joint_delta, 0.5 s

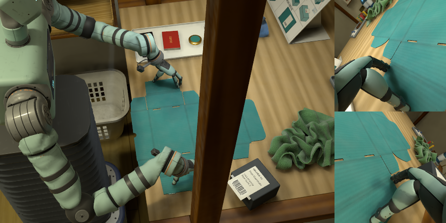R joints 17 33 -9 103 62 -89 26, 475 -278 817, -9 -3 -100, 94 33 -10, 81, tips 13 -10 103, 18 90 104, 3 91 105. L joints 28 33 -33 105 54 -88 51, 475 151 819, -9 3 -100, -93 34 10, 81, tips 13 10 103, 18 -89 104, 3 -90 105. Torso joints 274. Base. Camera 309 -953 2082, 9 60 -79, 99 -17 -1

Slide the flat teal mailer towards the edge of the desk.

R461482472580468467563500t500500500i500499500m500499500 L436555521573513508496500m500501500 B500500500
